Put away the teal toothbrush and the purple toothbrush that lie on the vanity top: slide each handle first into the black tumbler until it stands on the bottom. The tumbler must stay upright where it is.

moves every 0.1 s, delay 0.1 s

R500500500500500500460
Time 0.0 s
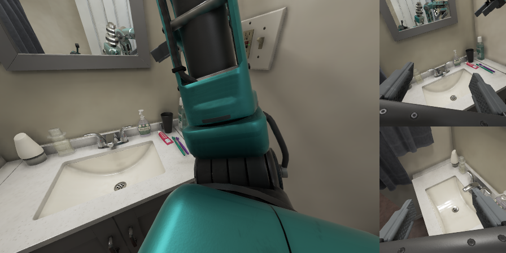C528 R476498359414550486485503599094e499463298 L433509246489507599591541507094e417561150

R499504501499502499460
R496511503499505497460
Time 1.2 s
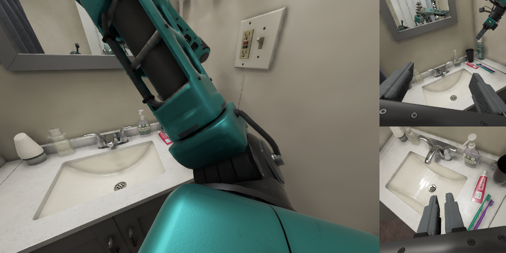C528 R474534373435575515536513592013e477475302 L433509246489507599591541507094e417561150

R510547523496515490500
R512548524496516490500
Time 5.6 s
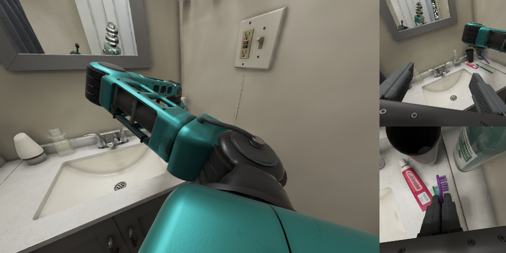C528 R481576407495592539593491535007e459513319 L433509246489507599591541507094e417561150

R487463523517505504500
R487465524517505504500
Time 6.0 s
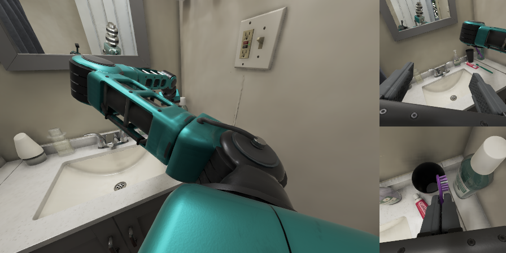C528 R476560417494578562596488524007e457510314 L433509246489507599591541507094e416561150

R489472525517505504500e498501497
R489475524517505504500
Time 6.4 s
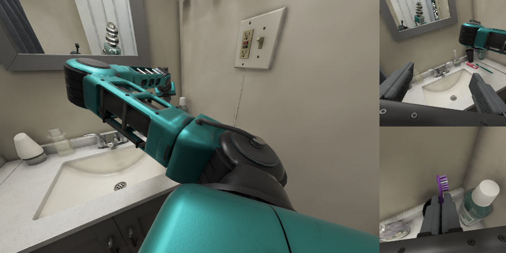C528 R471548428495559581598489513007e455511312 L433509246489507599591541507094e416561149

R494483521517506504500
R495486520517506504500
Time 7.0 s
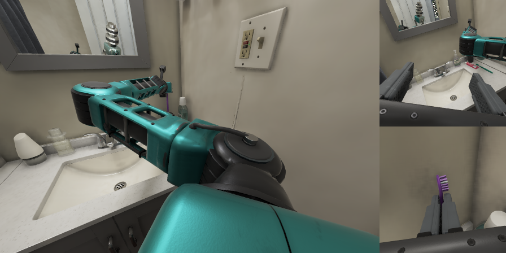C528 R468539439502529596600495499007e453522314 L433509246489507599591541507094e417561149

hold
hold
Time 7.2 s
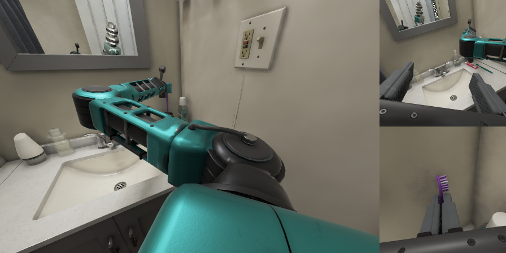C528 R468539440503527596600496498007e453524314 L433509246489507599591541507094e417561149

R500510499
R500522497500500501500
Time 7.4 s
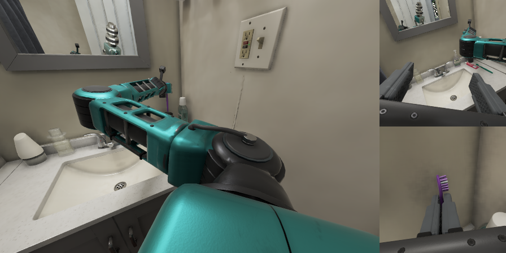C528 R468540440503527596600496498007e453524314 L433509246489507599591541507094e416561150

R500532496500499501500
R500537496500499501500e498534498
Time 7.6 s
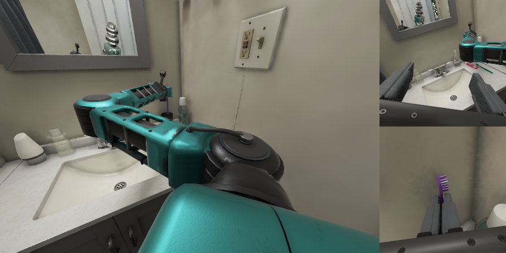C528 R468546439502527596600497499007e452528314 L433509246489507599591541507094e416561150

R500538497
R499536497
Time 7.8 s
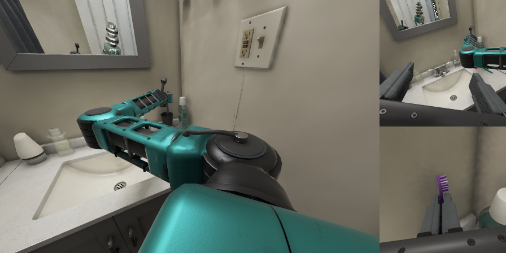C528 R468554438501527596600498499007e452536313 L433509246489507599591541507094e416561150

R499533498
R500531498
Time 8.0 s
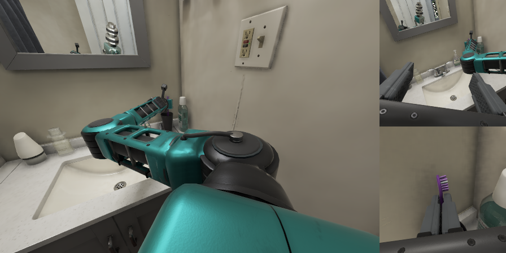C528 R468561437501527596600498499007e452543313 L433508246489507599591541507094e416561150

R500526499
R500520499
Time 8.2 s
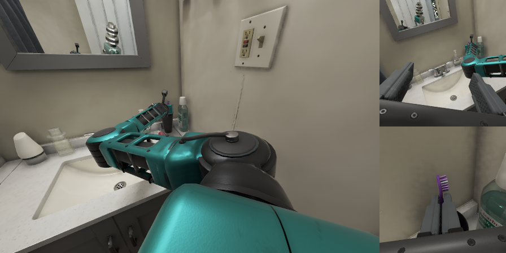C528 R468568437502527596600498499007e453549312 L433509246489507599591541507094e416561150

R500513500
R500508500
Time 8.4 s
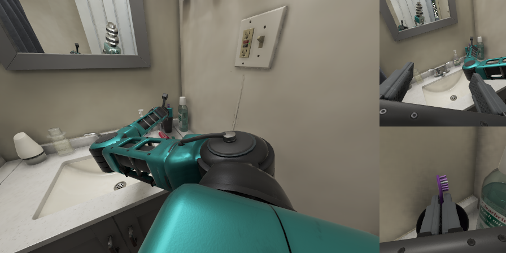C528 R468572437502527596600498499007e454553312 L433509246489507599591541507094e416561150

R500504500
hold
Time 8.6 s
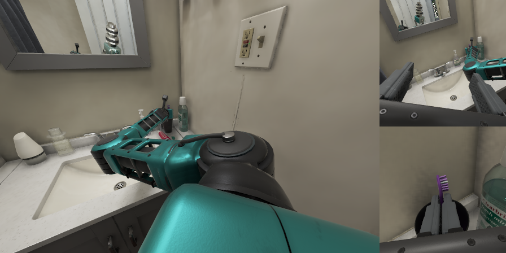C528 R468573437501527596600498499007e454554312 L433509246489507599591541507094e416561150

hold
hold
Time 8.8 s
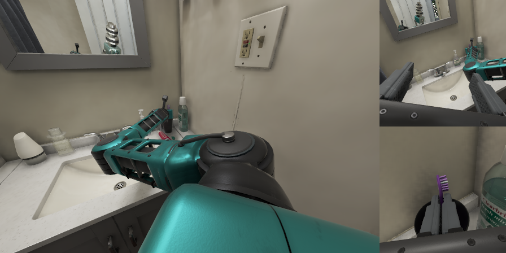C528 R468573437501527596600498499007e454555312 L433509246489507599591541507094e416561150

R500500500500500500510
R500500500500500500506
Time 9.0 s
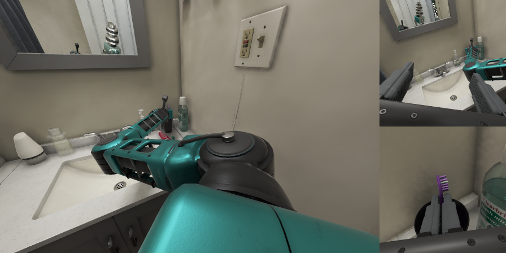C528 R468573437501527596600498499007e454555312 L433509246489507599591541507094e416561150

hold
hold
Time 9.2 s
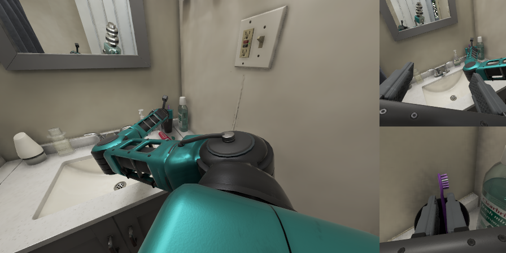C528 R468573437501527596600498499017e454555312 L433509246489507599591541507094e416561150

R500497496
R500492488499499500500
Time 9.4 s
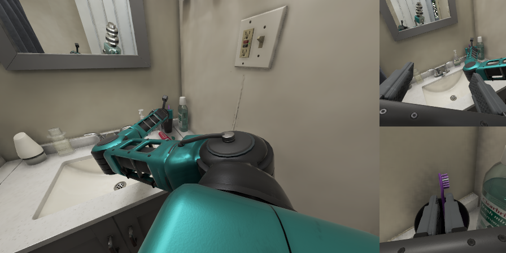C528 R468573437501527596600498499013e454555312 L433509246489507599591541507094e416561150

R500489478495497499500
R503490471489495498500
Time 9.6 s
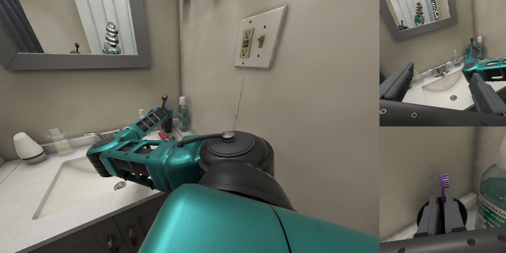C528 R468571433500528596600497500013e453554309 L433509246489507599591541507094e416561150

R507495466485494497500e488474485
R511504464483493497500e491477488
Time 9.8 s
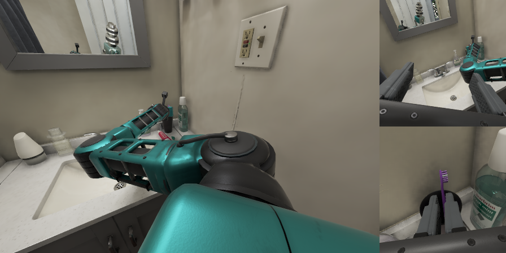C528 R469569426497537593600496505013e450551306 L433509246489507599591541507094e416561150

R513512465483492497505e494482492
R514517468483492497500
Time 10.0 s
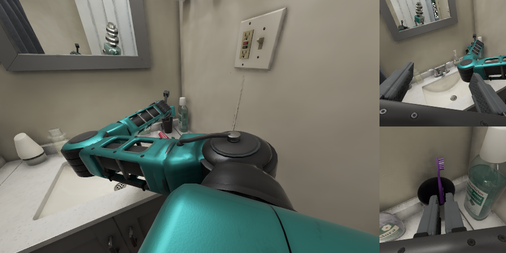C528 R470573426493549587599494512013e448548310 L433511254489507599591541507094e416563157

R514519470482493496500
R514521472482493496500
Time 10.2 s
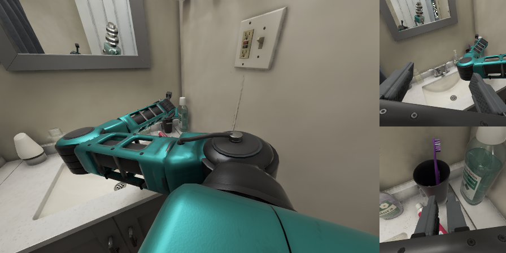C528 R474575412489559580598494518018e447543302 L433509246489507599591541507094e417561150

R514522475483492496500
R513521479483492496500
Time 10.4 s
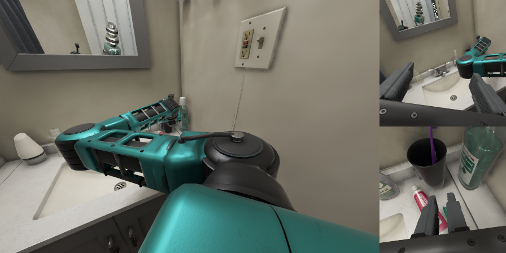C528 R478580406487570570597493524018e448542303 L433509246489507599591541507094e417561150

R511520481482493497500
R509520483482493497500
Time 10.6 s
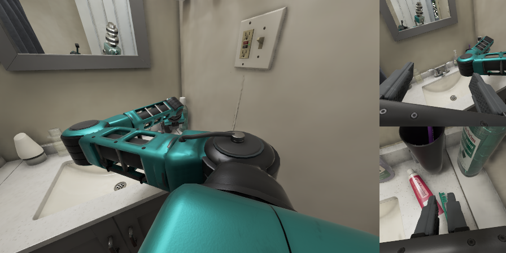C528 R480584401486579560595494531018e448541305 L433509246489507599591541507094e416561150

R507519487483492496500
R505517490484492496500
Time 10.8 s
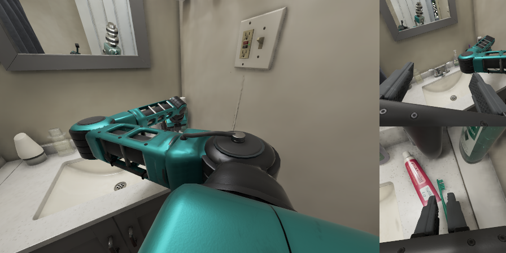C528 R482589398485586548593496537018e450540309 L433509246489507599591541507094e416561150

R503513493486494497500
R502508496490496498500
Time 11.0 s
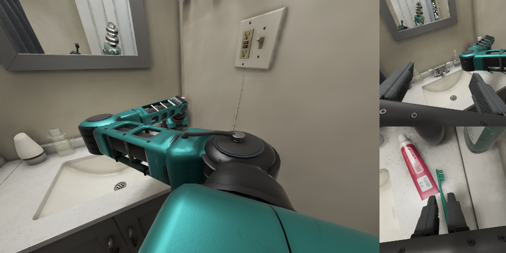C528 R483592396485592537590498542018e452540312 L433509246489507599591541507094e416561150

R501504498494498499500
R500502499
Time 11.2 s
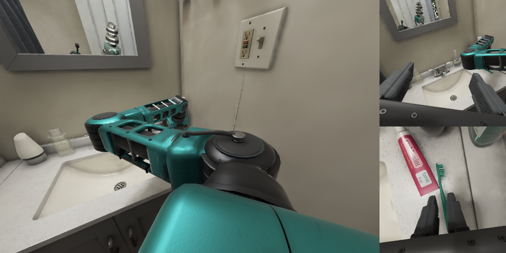C528 R483593395485594531590499545018e453540315 L433509246489507599591541507094e416561149

hold
hold
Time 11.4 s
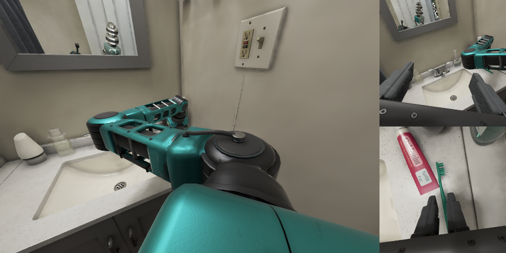C528 R483594395485595529589500545018e453540316 L433509246489507599591541507094e416561150

R500503500497499498500
R499508500493499496500
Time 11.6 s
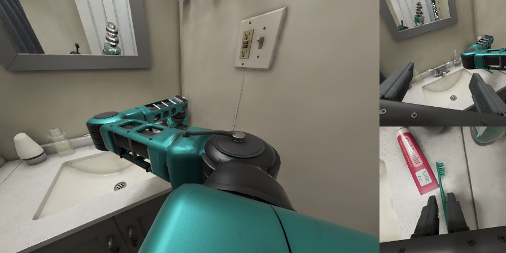C528 R483594395486595528589500545018e453540316 L433509246489507599591541507094e416561150

R500512500489500494500
R500515499488500494500
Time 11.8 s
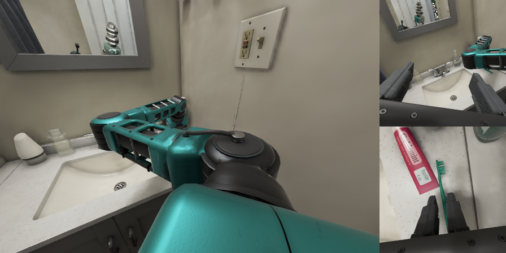C528 R483596395489597522589500546018e454540317 L433509246489507599591541507094e416561150

R501517499492499496500
R501518500
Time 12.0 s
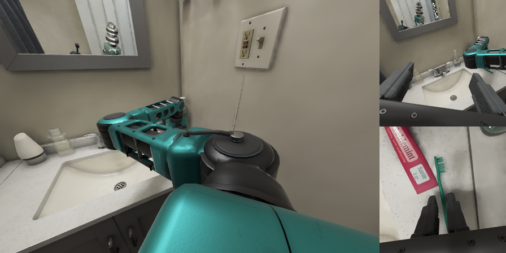C528 R483600395493599513589500546018e456542320 L433509246489507599591541507094e416561150

R503514501
R505508503
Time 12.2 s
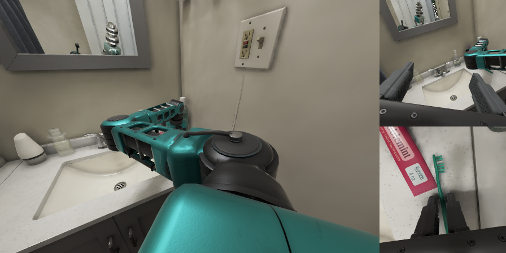C528 R483604395494599512588500547018e457544321 L433509246489507599591541507094e416561150

R505503506
R504501508
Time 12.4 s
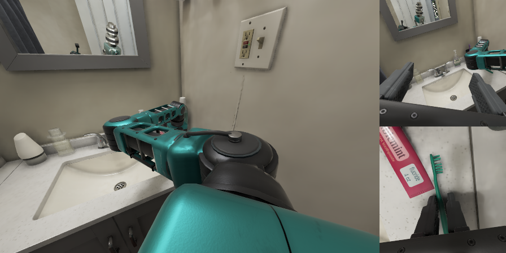C528 R485605395494599512589500547018e458545321 L433509246489507599591541507094e417561150

R500500509
R497500510
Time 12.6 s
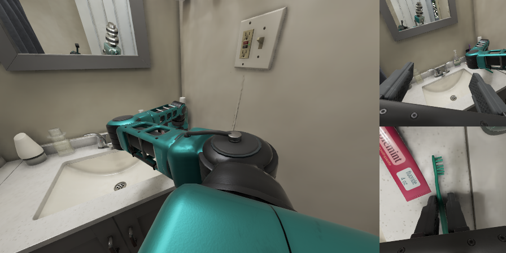C528 R485605397494599512589500547018e459545323 L433509246489507599591541507094e416561150

R496500508
R496500506
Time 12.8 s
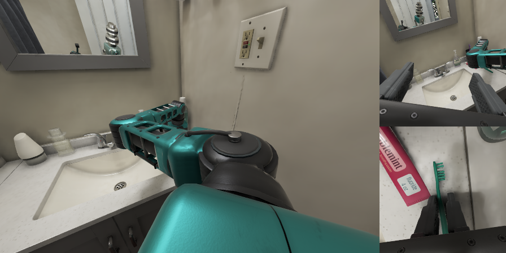C528 R484605399494599512588500547018e460545324 L433509246489507599591541507094e416561150

R498500504
R500500502
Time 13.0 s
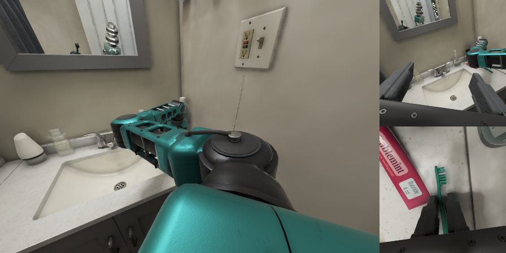C528 R484605401494599512589500547018e461545325 L433509246489507599591541507094e416561150

hold
R499500500500500500482
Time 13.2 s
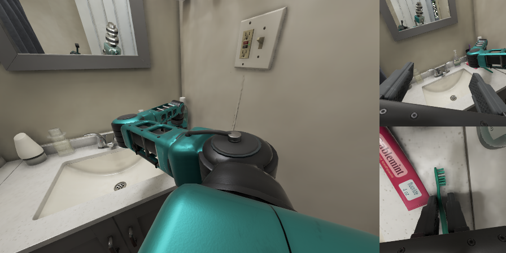C528 R484605401494599512589500546018e461545325 L433509246489507599591541507094e416561150

hold
hold
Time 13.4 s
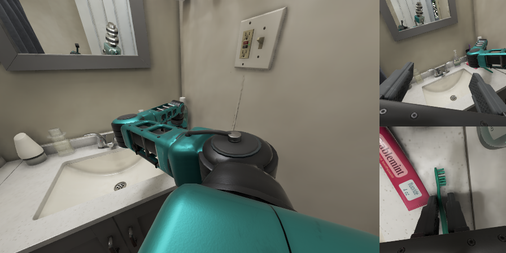C528 R484605401494599512589500546014e461545326 L433509246489507599591541507094e416561150

hold
hold
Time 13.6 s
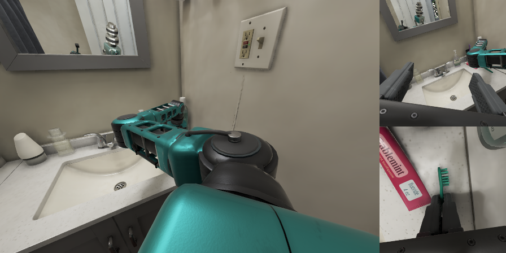C528 R483605401494599512589500546008e461545325 L433509246489507599591541507094e416561150

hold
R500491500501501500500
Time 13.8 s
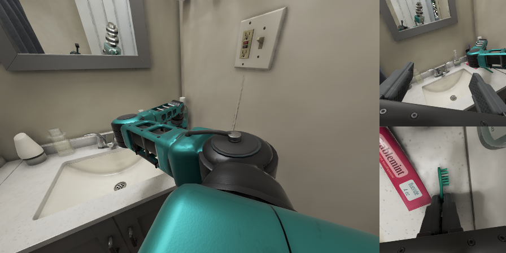C528 R483605401494599512589500546008e461545325 L433509246489507599591541507094e416561150

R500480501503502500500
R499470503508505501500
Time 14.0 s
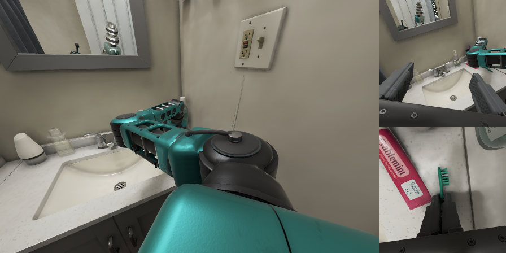C528 R483602401494599514589499546008e460544325 L433509246489507599591541507094e416561149

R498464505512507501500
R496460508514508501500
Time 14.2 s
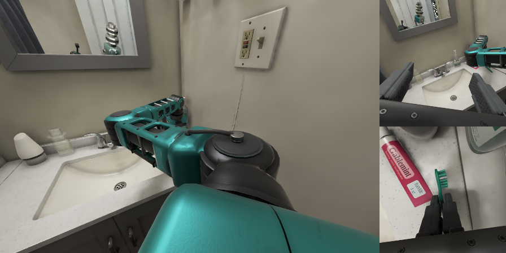C528 R483595402494598521591497541009e459541323 L433509246489507599591541507094e416561150

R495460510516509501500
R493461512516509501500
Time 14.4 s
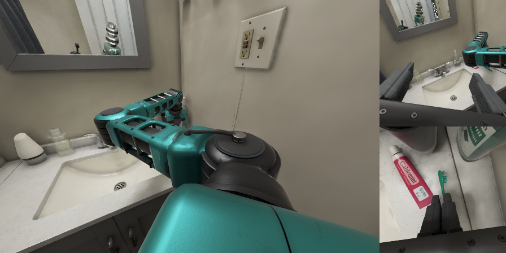C528 R482586404495594533593493535002e456538320 L433509246489507599591541507094e416561150

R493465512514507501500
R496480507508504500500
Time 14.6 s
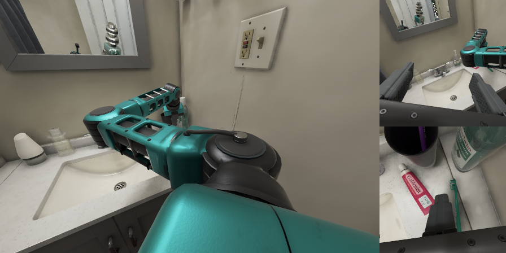C528 R481578406496590544596490528000e453536316 L433509246489507599591541507094e416561150

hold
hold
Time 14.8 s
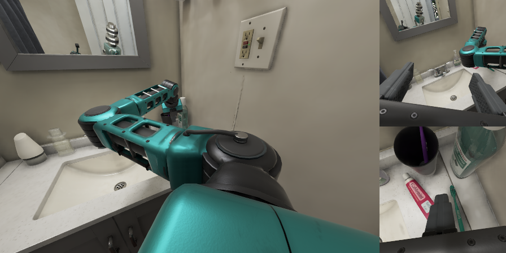C528 R480574407497588548596489525000e452535314 L433509246489507599591541507094e416561150

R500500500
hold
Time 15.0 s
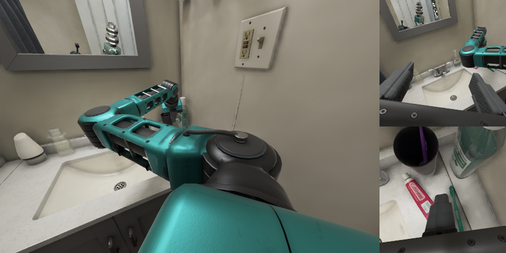C528 R480574407498588548596489525000e452535314 L433509246489507599591541507094e416561150

R501502499500500500520
R505508496499500501500
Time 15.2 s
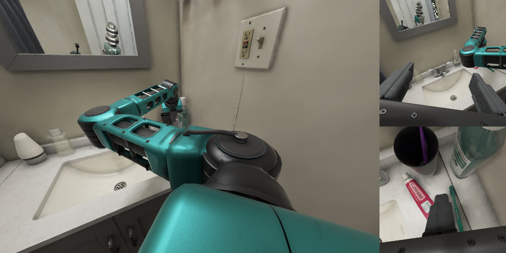C528 R480574407498588548596489525000e452535314 L433509246489507599591541507094e416561150

R510515493498499502500
R516523489498498504500
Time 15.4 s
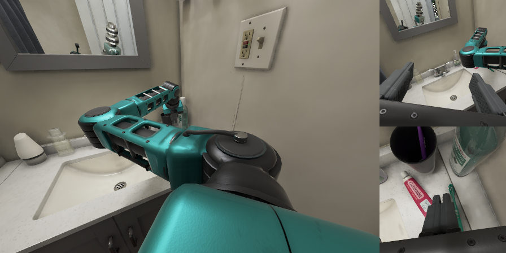C528 R482577406496588547596490525008e452536314 L433509246489507599591541507094e417561150

R518529487498498504500
R519530486497498504500
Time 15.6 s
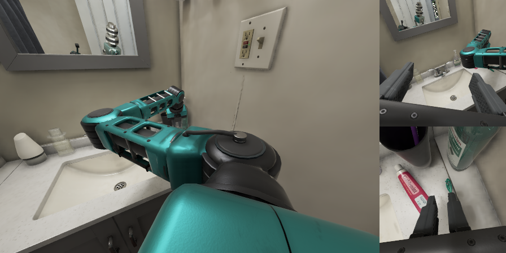C528 R486582404493589546596494527020e453537315 L433509246489507599591541507094e417561150

R517527487497498504500
R512520491498498503500
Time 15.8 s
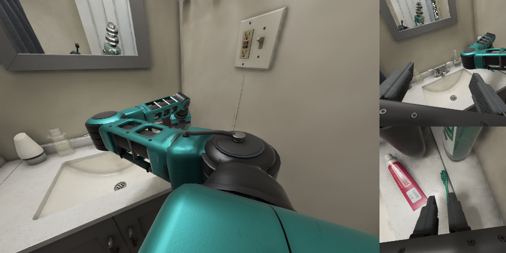C528 R490589401490590543596497529020e453539316 L433509246489507599591541507094e417561150

R506512495499499502500
R503505498
